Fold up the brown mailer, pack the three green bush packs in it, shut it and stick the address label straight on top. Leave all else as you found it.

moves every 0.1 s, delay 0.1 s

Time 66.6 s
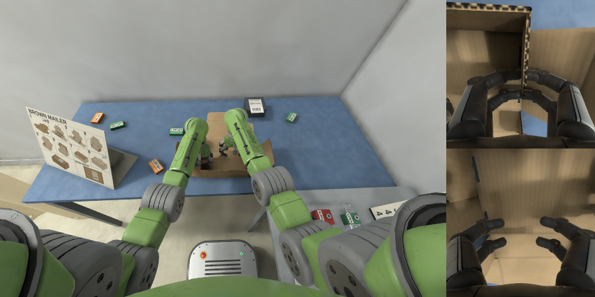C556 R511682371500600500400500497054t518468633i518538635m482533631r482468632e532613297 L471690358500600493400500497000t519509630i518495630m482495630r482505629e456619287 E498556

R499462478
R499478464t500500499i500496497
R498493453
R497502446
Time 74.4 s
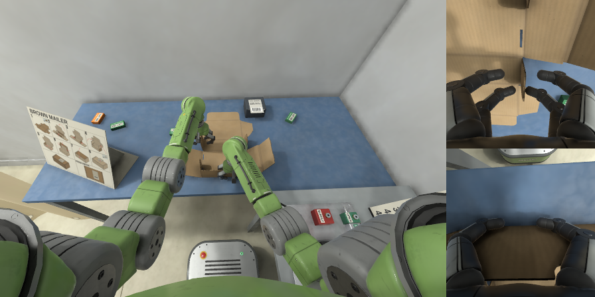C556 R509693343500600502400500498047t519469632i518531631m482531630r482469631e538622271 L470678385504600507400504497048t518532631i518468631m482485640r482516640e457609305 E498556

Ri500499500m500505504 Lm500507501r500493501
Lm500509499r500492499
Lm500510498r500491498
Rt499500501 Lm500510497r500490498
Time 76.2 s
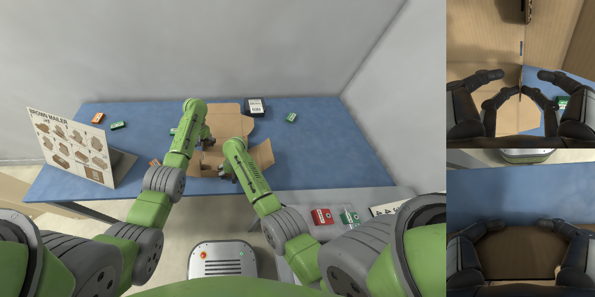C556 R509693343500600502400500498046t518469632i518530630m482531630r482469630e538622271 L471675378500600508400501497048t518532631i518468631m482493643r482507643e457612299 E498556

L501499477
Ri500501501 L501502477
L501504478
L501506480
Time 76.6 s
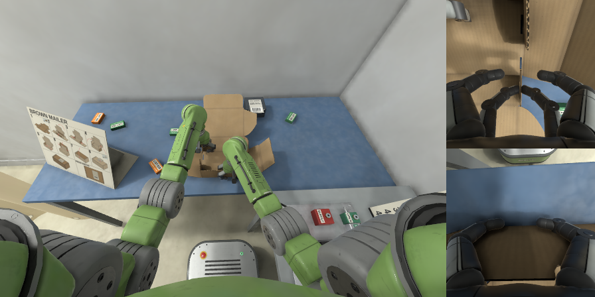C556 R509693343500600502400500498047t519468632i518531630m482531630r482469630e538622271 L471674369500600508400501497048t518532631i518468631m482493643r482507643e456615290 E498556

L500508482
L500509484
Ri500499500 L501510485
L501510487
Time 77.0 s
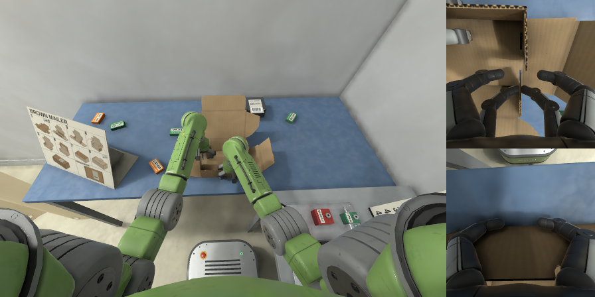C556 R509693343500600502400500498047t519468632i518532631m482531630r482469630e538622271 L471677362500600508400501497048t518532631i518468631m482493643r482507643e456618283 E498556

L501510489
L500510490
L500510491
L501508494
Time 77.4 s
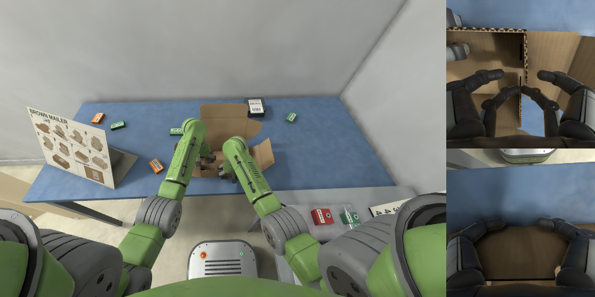C556 R509693343500600502400500498047t519468632i518531631m482531630r482469630e538622271 L471681358500600507400501497048t518532631i518468631m482493643r482507643e455620279 E498556

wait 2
Ri500499499
hold
Lt500492505i500506503
Rt500500501m500507505 Lt500489505
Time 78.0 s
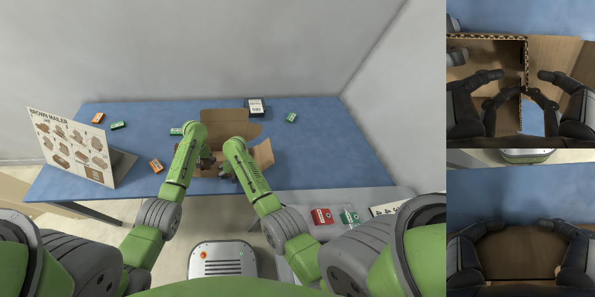C556 R509693343500600502400500498046t519468632i518531630m482531630r482469630e538622271 L472683357500600507400501497048t518532631i518468631m482493643r482507643e455621278 E498556

Lt500490506i500506503
Lt500487503i500506503
Ri500500501 Lt500486501i500506503
Ri500501501 Lt500486501i500506503
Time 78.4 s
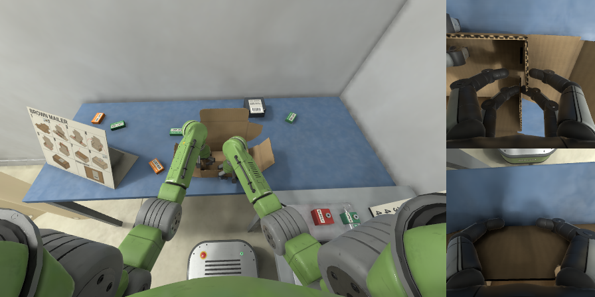C556 R509693343500600502400500498046t519468633i518530630m482531630r482469630e538622271 L472683357500600507400501497027t518517638i518475635m482493643r482507643e455621278 E498556

Lt500491504i500506502
Lt500493505i500506502
hold
hold
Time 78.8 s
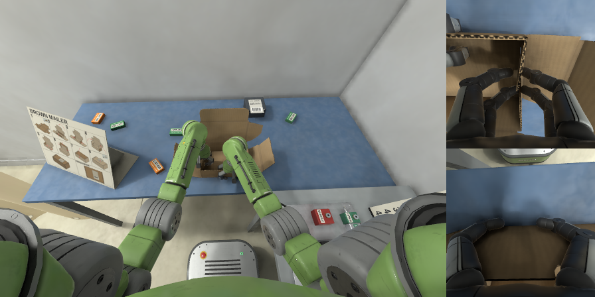C556 R509693343500600502400500498047t519468633i518531631m482531630r482469630e538622271 L472683357500600507400501497008t518505643i518482638m482493643r482507643e455621278 E498556

Rt500500499
Rr500499503
hold
Lt500499500i500507501
Li500508500
Rt499500500 Li500509499
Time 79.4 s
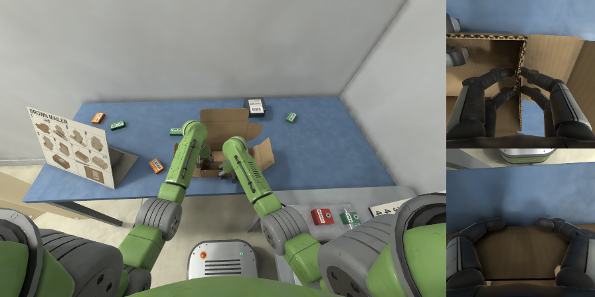C556 R509693343500600502400500498047t519468632i518531631m482531630r482469630e538622271 L472683357500600507400501497004t518504643i518484639m482493643r482507643e455621278 E498556

Ri500500499 Lt501498500i500510498
Lt501497500i500510497
Rm500508505 Lt501495500
Lt501492498
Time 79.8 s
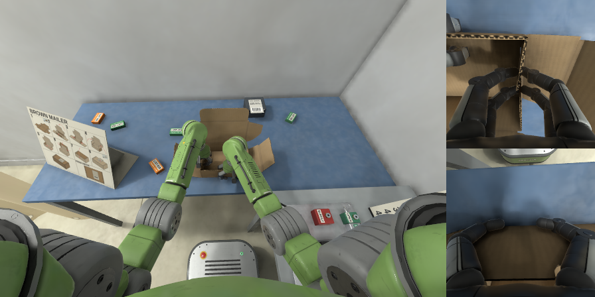C556 R509693343500600502400500498047t518468632i518531630m482531630r482469631e538622271 L472682357500600507400501497000t519505645i518490640m482493643r482507643e455621278 E498556

hold
hold
Rr500498503 Lt499498497
Rt501500501i500500501 Lt498497495
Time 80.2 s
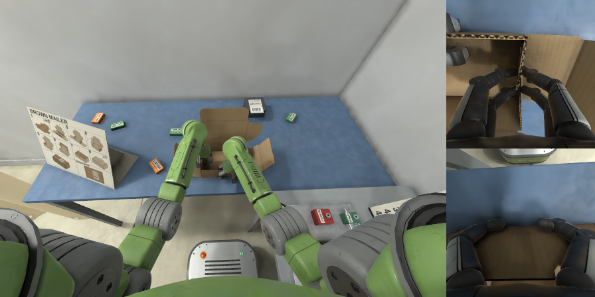C556 R509693343500600502400500498047t518468632i518531630m482531630r482469631e538622271 L472682357500600507400501497000t519504646i518489641m482493643r482507643e455621278 E498556

Lt498496493
Lt499493493
Rr500498502 Lt500490494i500506497
Lt501488496
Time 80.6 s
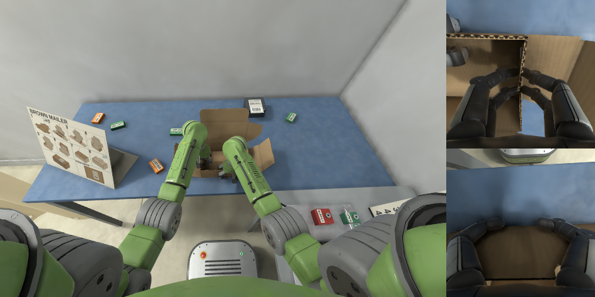C556 R509693343500600502400500498047t519468633i518531631m482531630r482469631e538622271 L472683357500600507400501497000t517506642i518491640m482493643r482507643e455621278 E498556

R500506496 L500501499500500501500
R501500494 L500501499501500501500
R501488493t500501499 L500502499503500500500
R500472494t500501498m500507503 L500502499504500500500
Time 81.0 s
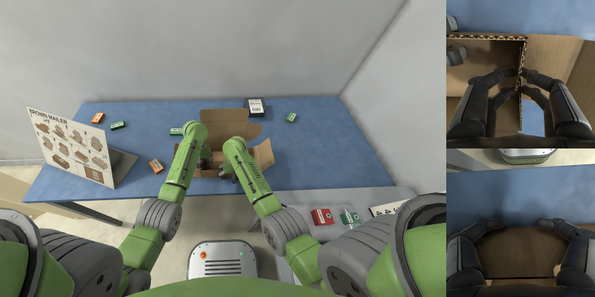C556 R509692342500600501400500498047t519468633i518531631m482534633r482468632e538622270 L471683357499600508400500497000t518503643i518489640m482493642r482507642e455621277 E498556

R499458497m500499499r500501499 L500502499503500500500
R500454499t500500499m500494496 L500502499503500500500
R504454502m500493496r500502498
R510454506499500501500r500501499e501485507
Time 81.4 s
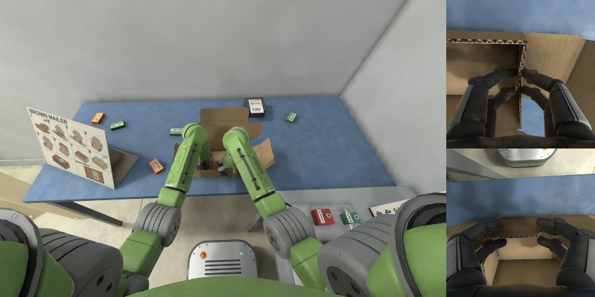C556 R509675341500600501400500498046t519469631i518531631m482535633r482468632e539616269 L471683357500599513400500497000t518503643i518489640m482493642r482507643e455623274 E498556

R522460512499500503500e504490510 L500502499501500500500
R536472521499499504500e508494515
R546483526499499505500
R549487528500500505500
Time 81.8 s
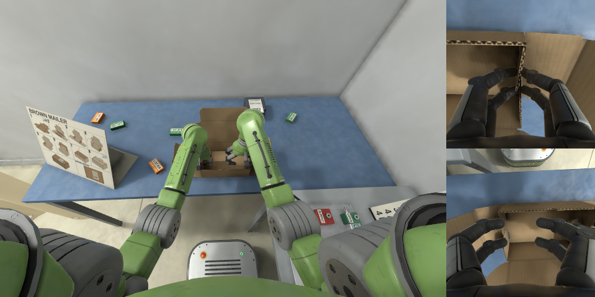C556 R520661347496600500400496497046t519469631i518531631m482531631r482469631e540611272 L471682357500599514400500497000t518503643i518489640m482493642r482507643e455623273 E498556

R549488527500500506500
R549488526500500506500
R549492520500500509500
R549499512500500514500
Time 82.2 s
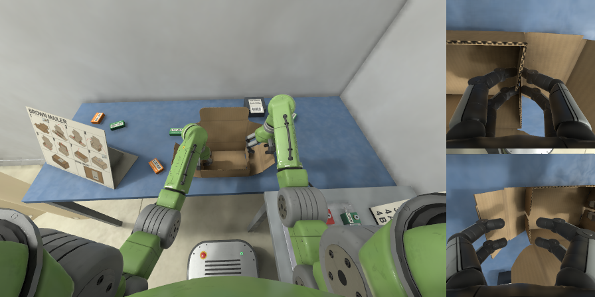C556 R540656359486599499401486497046t519469631i518531631m482531631r482469631e546608282 L471682357500599514400500497000t518503643i518489640m482493642r482507643e454623273 E498556

R548505505501500518500
R546508501501500519500
R542512500500500519500
R539518500500500519500
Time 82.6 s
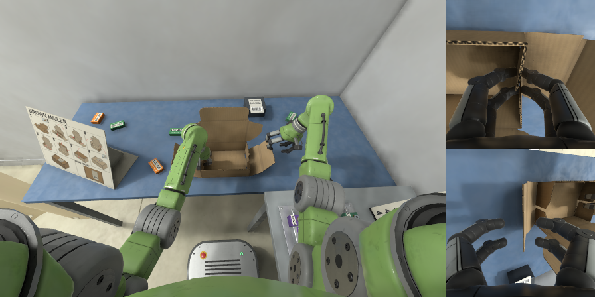C556 R559659361461592499408461497046t519469631i518531631m482531631r482469631e558607288 L471682357500599514400500497000t518503643i518489640m482493642r482507643e454623273 E498556

R528529500500501516500
R512543499500501512500
R491546499500500508500
R472537498500500506500
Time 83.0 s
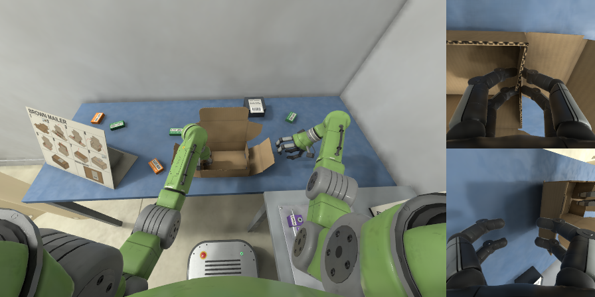C556 R567672361441581498419441498046t519469631i518531631m482531631r482469631e569609294 L471682357499599514400500497000t518503643i518489640m482493642r482507643e454623273 E498556

R462517498501501505500
R463496497501501506500
R467482498500500508500 L499502499
R469479498500500510500
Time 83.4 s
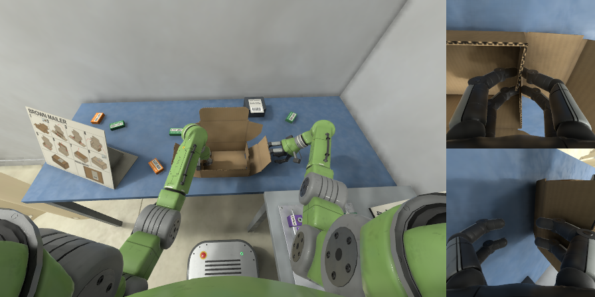C556 R554677361434575498425434498046t519469631i518531631m482531631r482469631e566614292 L471682357500599514400500497000t518503643i518489640m482493642r482507643e454623273 E498556

R468481499500500510500
R466486498500500510500
R463492498500500508500
R462498498
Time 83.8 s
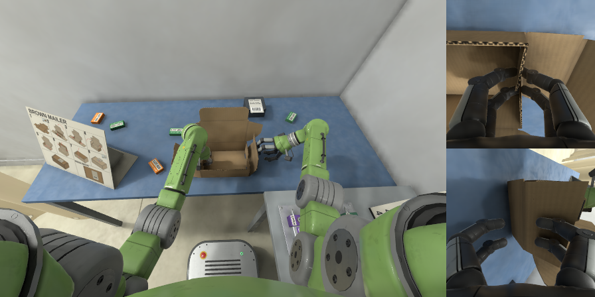C556 R540670360424565498435424498046t519469631i518531631m482531631r482469631e562613291 L471682357499599514400500497000t518503643i518489640m482493642r482507642e454623273 E498556

R464503499500500497500
R467511498500500490500
R475515498500500485500
R485516498500500482500i500501500
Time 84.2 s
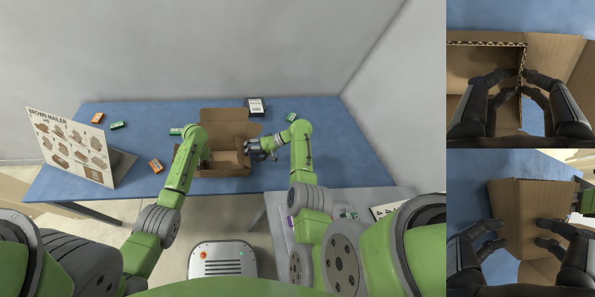C556 R526673360429571498429429498045t519469631i518530630m482531630r482469631e555615287 L471682357499599514400500497000t518503643i518489640m482493642r482507643e454623273 E498556

R492515499501500481500
R495513499501500480500i500501500
R497512499501500479500
R498511499501500479500
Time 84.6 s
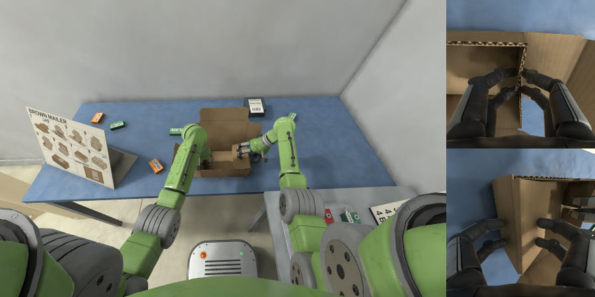C556 R524678360451587499413451497047t519469631i518532630m482532630r482469631e550617284 L471682357499599514400500497000t518503643i518489640m482493642r482507642e454623273 E498556

R498510499500500480500i500500501
R498509499500500480500
R498508500501500480500
R498508500501500480500
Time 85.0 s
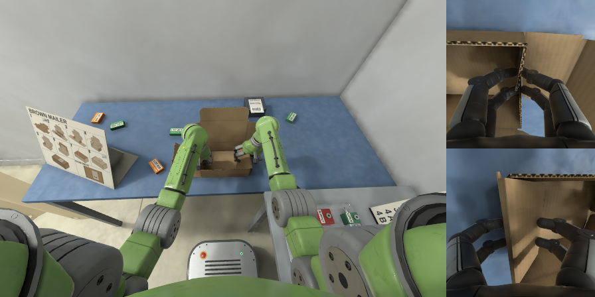C556 R524683360477597499403477497047t519469631i518532631m482532631r482469631e545617284 L471682357500599514400500497000t518503643i518489640m482493642r482507642e454623273 E498556

R499506499501500484500i500499500
Rm500499500
R500500499
hold
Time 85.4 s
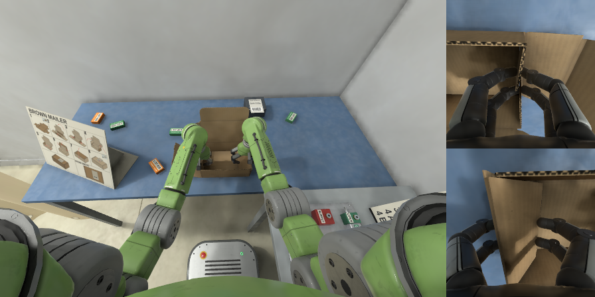C556 R524685360495600500400495497047t519469631i518532631m482532631r482469631e541618284 L472682357500599514400500497000t518503643i518489640m482493642r482507642e455623273 E498556

Ri500498499
R501500501504500499500t500503500i500501500r500505500 L500502499499500500500
R503501503511500498500 L500502499497500500500
R504501504516500499500t500506500m500501500r500505500 L500502499495500500500
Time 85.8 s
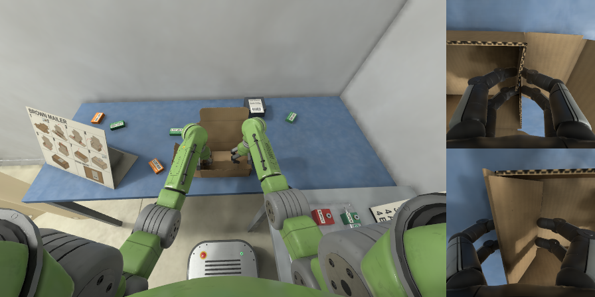C556 R524685361496600504400496497046t519470631i518532631m482531631r482471631e541618283 L471682357499599513400500498000t518503643i518489640m482493642r482507642e454623273 E498556

R504499504518500500500t500505500i500499500m500501500r500505500 L500501499495500499500
R503499504519500500500r500505500 L500501499495500499500
R503499504519500500500t500502500r500505500 L500501499495500500500
R503499504519500500500r500505500 L500501499496500500500
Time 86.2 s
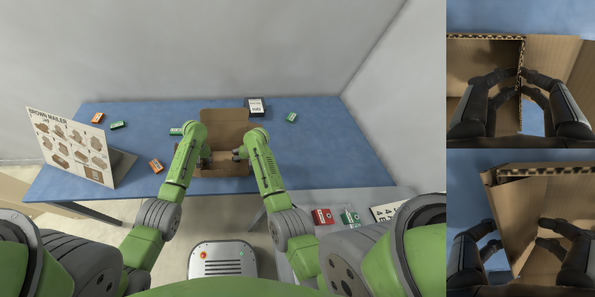C556 R526685363496596529400497496042t519476631i518534631m482532631r482477631e543624271 L471682357500600506400500498000t518503643i518489640m482493642r482507642e455621277 E498556

R503499504519500501500t500501500r500505500
R504500503519500501500t500501500r500505500 L500502499499500500500
R504499503520500500500t500501500r500500499
R503499502516500500500t500501500r500499500
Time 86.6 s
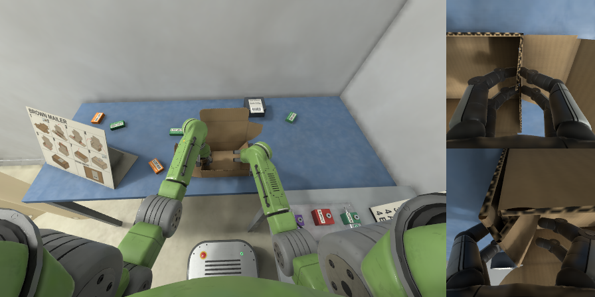C556 R527684366495585553400497495041t519477631i518534631m482532631r482482631e545629259 L471682357500600504400500498000t518503643i518489640m482493642r482507642e455620279 E498556

R503500501t500501500
Rt500497500i500498500m500499500r500501500
Rt500503497i500488496m500489496r500510495
Rt500509495i500478492m500480492r500519490
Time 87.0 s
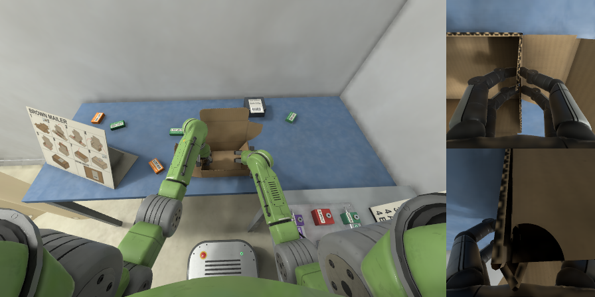C556 R528684367495579561400497495042t519476631i518534631m482532631r482481631e546631253 L471682357500600504400500498000t518503643i518489640m482493642r482507642e455620279 E498556

R501500499t500515492i500472487m500475488r500523486
Rt500510495i500480491m500483493r500516491
Rt500509497i500484493m500487495r500517491
Rt500504500m500488496
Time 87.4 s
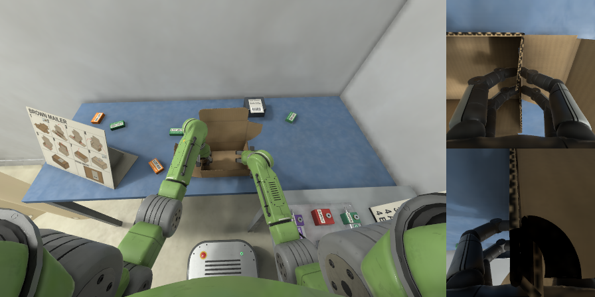C556 R528684367495579561400497495012t519489624i518517626m482516625r482491626e546631253 L471682357500600504400500498000t518503643i518489640m482493642r482507642e455620279 E498556

hold
Rm500488494
Rt500503498i500486492m500488493r500517489 L500501499499500500500
L500501499498500500500
L500501499497500500500
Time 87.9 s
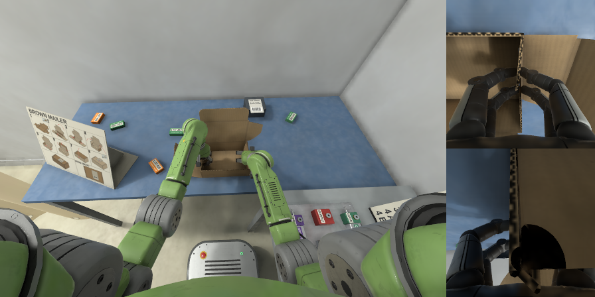C556 R528684367495579562400497495010t519490625i518517627m482515626r482491627e546631253 L471682357500600503400500498000t518503643i518489640m482493642r482507642e455620279 E498556

L500501499497500499500
L500501499496500499500
L500501499496500500500
L499500499497500500500
